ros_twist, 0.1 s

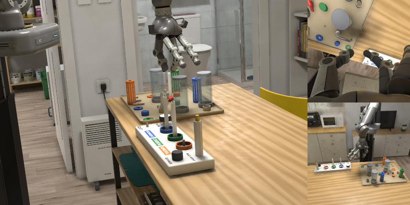R 566 139 203, 5 -5 -100, 74 -67 7, 27, tips 0 -26 176, 30 124 157, 0 24 178, -30 125 157. Base. Camera 951 -1618 534, -24 94 -25, 97 23 -7

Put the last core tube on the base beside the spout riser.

twist: {linear: {x: -0.064, y: 0.274, z: 0.000}, angular: {x: -0.03, y: 0.00, z: -0.21}}
gripper: {position: 0.027}
thumb: {thumb_x: 0.000, thumb_y: 0.000, thumb_z: 0.000}
index: {index_x: 0.000, index_y: 0.000, index_z: 0.000}
middle: {middle_x: 0.000, middle_y: 0.000, middle_z: 0.000}
ring: {ring_x: 0.000, ring_y: 0.000, ring_z: 0.000}
cmd_vel: {linear: {x: 0.000, y: 0.000}, angular: {z: 0.00}}
